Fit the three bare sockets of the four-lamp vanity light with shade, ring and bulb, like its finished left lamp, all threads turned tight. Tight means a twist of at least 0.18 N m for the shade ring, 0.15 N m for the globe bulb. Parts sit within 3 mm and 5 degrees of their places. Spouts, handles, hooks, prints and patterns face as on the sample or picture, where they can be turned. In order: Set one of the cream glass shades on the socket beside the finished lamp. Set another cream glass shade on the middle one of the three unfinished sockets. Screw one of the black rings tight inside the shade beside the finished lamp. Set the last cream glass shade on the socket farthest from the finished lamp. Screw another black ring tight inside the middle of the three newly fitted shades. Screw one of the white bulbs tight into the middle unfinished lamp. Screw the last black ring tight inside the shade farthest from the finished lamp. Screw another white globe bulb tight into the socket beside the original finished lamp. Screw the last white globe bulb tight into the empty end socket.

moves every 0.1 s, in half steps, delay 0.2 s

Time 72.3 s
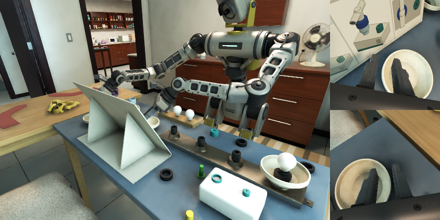C524 R393593486431566472463500593025e487560547 L471589437427568506508500600024e579554410

L500508500500502500503
hold
hold
L500500500
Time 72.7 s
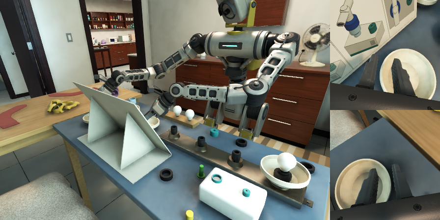C524 R393593486431566472463500593025e487560547 L469593439427567512516500599027e579555411

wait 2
L499510502500500500497
L499522502500500500496
L497534501
L497538501
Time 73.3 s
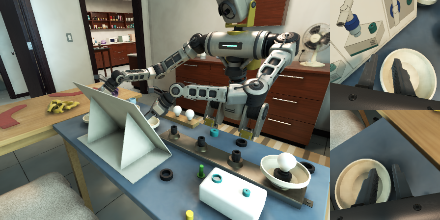C524 R393593486431566472463500593025e487560547 L469594439427567512516500599024e579555412

L499532502
L500524500
L500512500
hold
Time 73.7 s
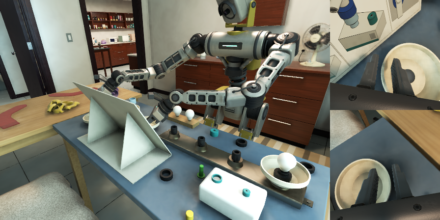C524 R393593486431566472463500593025e487560547 L469601439427567512516500599023e579558414

L500500500
L500500500500500500477
hold
hold
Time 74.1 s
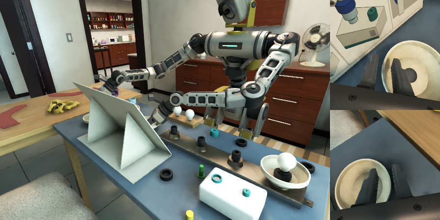C524 R393593486431566472463500593025e487560547 L469603439427567512516500599023e579558414

hold
hold
hold
L503484497500496500500
L509468493500490500500
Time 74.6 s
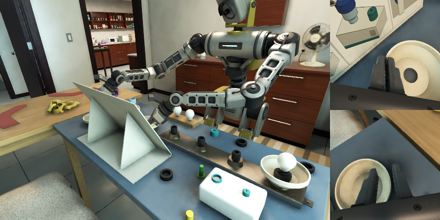C524 R393593486431566472463500593025e487560547 L469603439427567511516500599004e579558415

L530452477500478500500
L552442460502464501500
L569442447502458501500
L579448442500458500500
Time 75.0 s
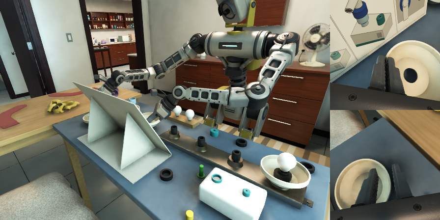C524 R393593486431566472463500593025e487560547 L474595435426567502503501600004e581558412

L586454441500458500500
L589458439500458500500e551502468
L590466438501458498500e549500471
L592474436501458498500e550502476
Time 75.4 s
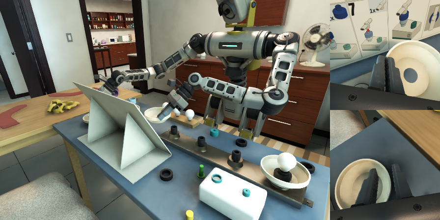C524 R393593486431566472463500593025e487560547 L491583423428566479472500596004e593561404

L595484435500456500500e551494472
L596490433500456500500e552480464
L597492434501458498500e555472463
L597494434501458498500e554474469
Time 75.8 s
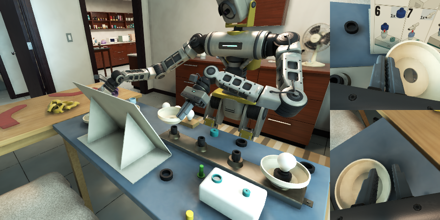C524 R393593486431566472463500593025e487560547 L509578411437567460446500584004e604560398

L599496435500456500500e557476474
L599496435500456500500e555464472
L599496435501456498500e555446467
L599498435501456498500e554438469
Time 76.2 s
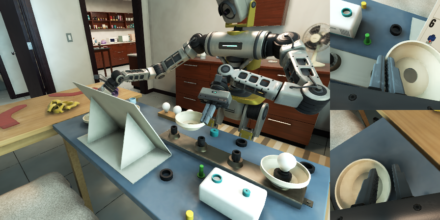C524 R393593486431566472463500593025e487560547 L533577395455566440420500560004e616555391

L600500437501456498500e557438474
L600502439500456500500e556444482
L591514445500456500500e543448488
L576526456502458501500e526460493
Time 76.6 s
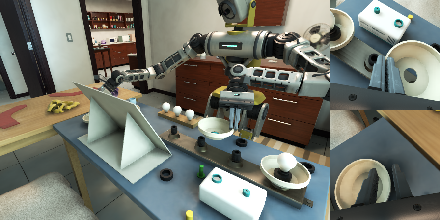C524 R393593486431566472463500593025e487560547 L555576381477567429405500530004e628542384

L547528473500470500500e506476496
L519526488500484500500e494490498
L505516498e494496500
hold
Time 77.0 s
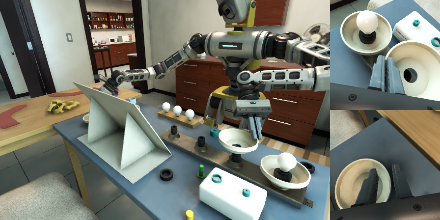C524 R393593486431566472463500593025e487560548 L569582373497567426400500505004e635534383

L499500502500500500500
hold
L498500499
L498506499
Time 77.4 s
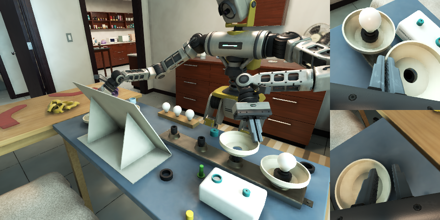C524 R393593486431566472463500593025e487560547 L569583373498567426400500503004e634533382

R500502500 L498512499
R499510502 L498516499
R497522501500500500497 L500518500
R497532501 L500522500
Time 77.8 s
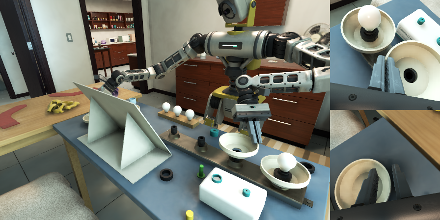C524 R393593486431566472463500593025e487560547 L569585372498567426400500503004e634534383

R498536499 L500524500
R500532500 L500524500
R500524500 L500520500
R500512500 L500510500
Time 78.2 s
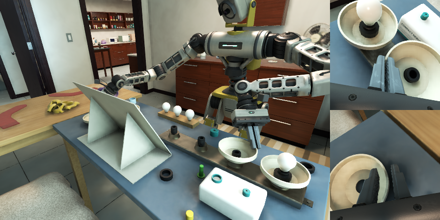C524 R393600487431566472463500593022e488562546 L569590372498567426400500503004e633536383

hold
hold
R500500500500500500478 L500502500500500500520
hold
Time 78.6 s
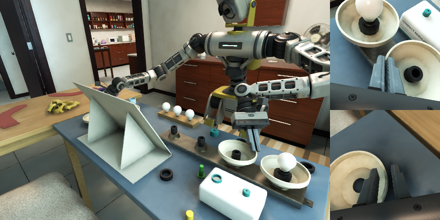C524 R393603487431566472463500593022e488563545 L569592372498567426400500503004e633537383

hold
hold
hold
hold
R502486501500498500500 L500486500
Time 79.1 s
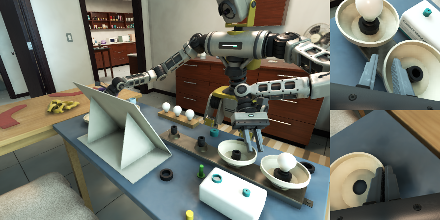C524 R393603487431566472463500593003e488563545 L569592372498567426400500503024e633537383

R507468505500496500500 L504474501504498501506
R525448514500490500500 L519468501514492507500
R548436520500484500500 L536474501527486514508
R572436514498482499500 L565488499539478517500
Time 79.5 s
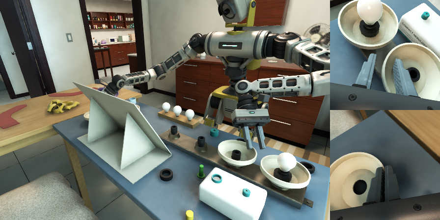C524 R393599487431566472461499592003e488562547 L569589372498568426400500502030e634536383

R588446499498482499500 L588504499544472519509
R595458476500480500500 L601516499547468518500
R593470456500480500500 L603522498546468515508
R588480441498480499500 L600528495545466511500
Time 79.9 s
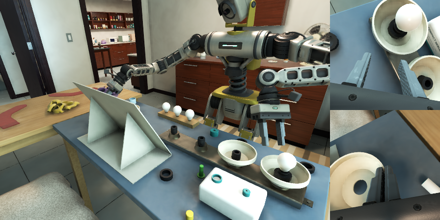C524 R410586489436566462449499586003e491556564 L585587372499587450402488482047e653530386

R584486431498480499500 L596536495546466509508
R581492426499480497500 L583542495545466506500
R581492426500482500500 L567548497540470502500
R579492427500482500500 L539542500527480502500
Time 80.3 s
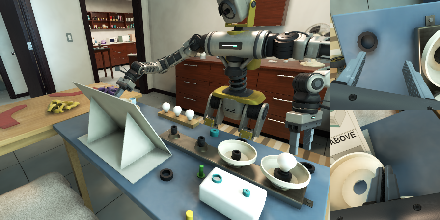C524 R427582478441566454438499578003e493556567 L604593371500598478410490457063e673522397

R579492427498480499500 L515532501513490500500
R579494425498480499500 L503518503504496500500
R579494425500480500500
R578492424500480500500 L500500500
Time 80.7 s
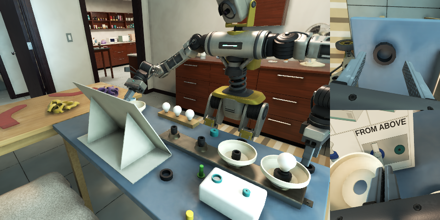C524 R447580460450566445426500567003e492562559 L614602371500600500419499442063e676522399

R579492427499480497500
R579494427499482497500
R579494425498482499500
R579494425498480499500
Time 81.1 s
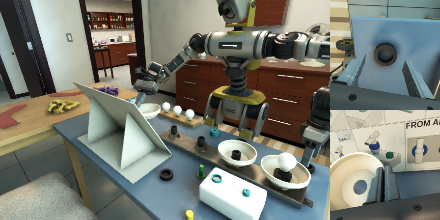C524 R465579443459567438417500555003e492567546 L614602371500600500419500441063e676522399

R579494427500480500500
R579494427500480500500
R581494428499480497500
R581494428498482499500
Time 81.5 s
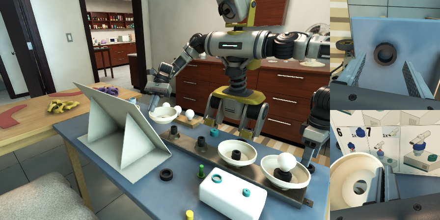C524 R482577426468566433410499543003e494571531 L614602371500600500419500441063e676522399

R581494428498482499500
R581496428500480500500
R577500431500478500500
R568512438499480497500
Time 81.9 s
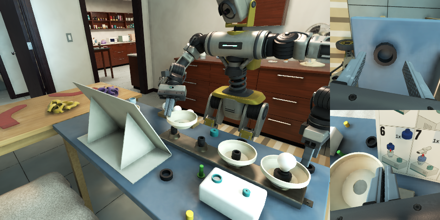C524 R500577410478566428404500529003e499572515 L614602371500600500419500441063e676522399

R558524449499482497500
R535528468498486499500
R515524489
R503516499500498500500
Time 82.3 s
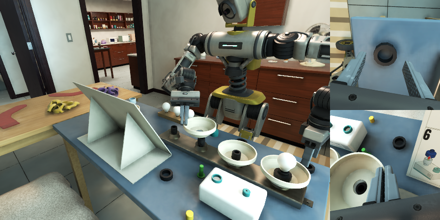C524 R514580398489566426401500515003e504571503 L614602371500600500419500441063e676522399

hold
hold
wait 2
R501506503
R504512501 L500502500
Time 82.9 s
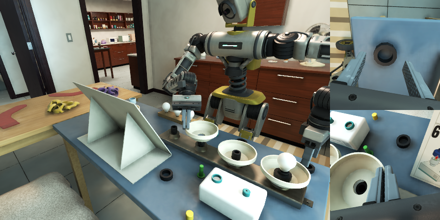C524 R515583397490566426401500513003e505572503 L614602371500600500419500441063e676522399

R504516501 L500508500
R502518501 L500518500500500500497
R499522502501500498500 L500526500
R500524500 L500530500
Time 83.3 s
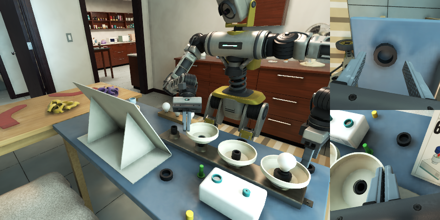C524 R515586397490566426401500513003e505573504 L614604371500600500419500441063e675522399

R500522500 L500526500
R500518500 L500518500
R499510502 L500510500
R499504502
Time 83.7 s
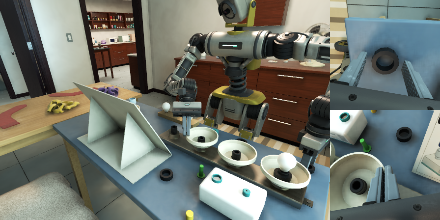C524 R515590397490567426401500513003e506574505 L614609371500600500419500441060e674524397

R500500500
hold
R500500500500500500521 L500498500500500500478
hold
hold
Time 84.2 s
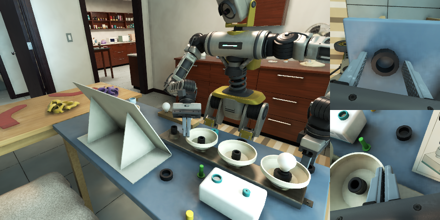C524 R515592397490567426401500513003e506575506 L614610371500600500419500441060e674524397

hold
hold
L500500500500500500494
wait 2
R500488500 L498486499500498500500
R497474503 L491470501500494500500
R487462518503506499500 L471452508500486500500
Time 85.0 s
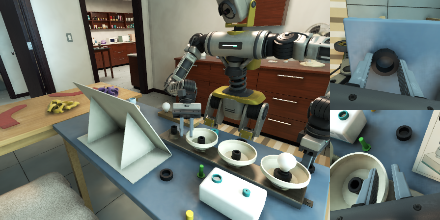C524 R515592397490566426401500513024e506575506 L614610371500600500419500441042e674524397

R471462538505514498500 L448440514501480498500
R453472563508518496500 L426438519501478498500
R442486581508520496500 L416442520500476500500e449510466
R437496589506522496500 L408448517500476500500e438508462
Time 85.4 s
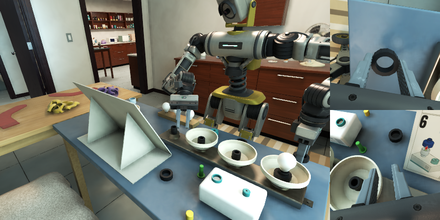C524 R511584403486568428402501520024e504573507 L605598373500600500427500432042e672524396

R437502589506520496500 L405456514500476500500e423510460
R435504589507520498500 L402466506502476501500e418506463
R435504589505520498500 L400472499500476500500e408508467
R437504589505520498500 L398480494500476500500e401512474
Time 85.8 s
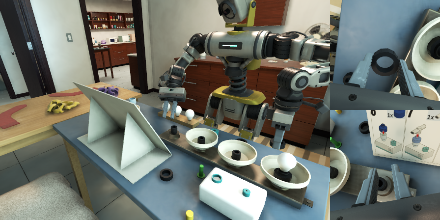C524 R497583423477572435406502535024e498574521 L585588377500600500440500420042e658526388

R434502591504520500500 L398492494499476502500e404510481
R437504589504520500500 L409508492499476502500
R437502589503520499500 L426520492499478502500
R437502589502520501500 L455526496499486502500
